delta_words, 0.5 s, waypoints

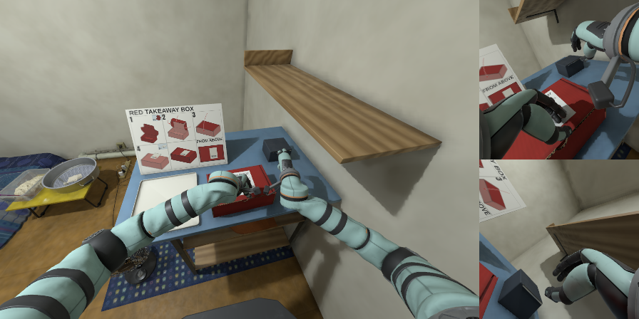R 171 430 471, 11 64 76, -2 -76 64, 21, tips 13 23 105, 18 56 105, 4 56 106. L 47 487 351, 42 91 0, 2 -1 -100, 15, tips 12 -25 104, 18 -53 105, 4 -53 105. Base. Head -11 36. Camera 1387, 1 68 74, 100 -2 0

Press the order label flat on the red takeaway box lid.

R right 0 open 1t500500500i500500501m500500499 L left 8 down 7 away 29 tipaway 0 open 1t500500500i500500500m500500500 B500500500
